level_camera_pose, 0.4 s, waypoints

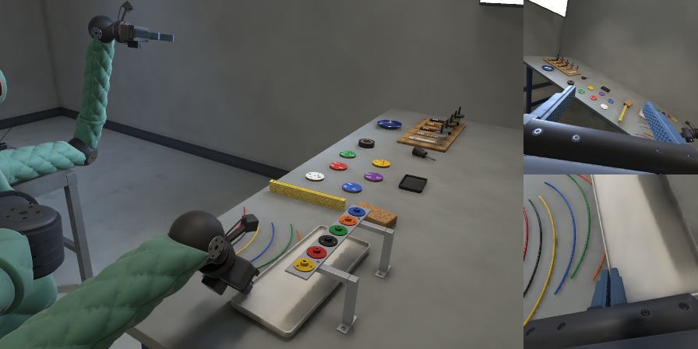R -22 533 657, 34 82 46, 80 0 -60, 3. L -314 153 1407, 98 7 -18, -16 -15 -97, 110. Camera 1408, 1 41 91, 100 -2 0
R494633414534582546580500440003 L422538602598507482484485403110

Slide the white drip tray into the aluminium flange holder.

R500628410535581547581500441000
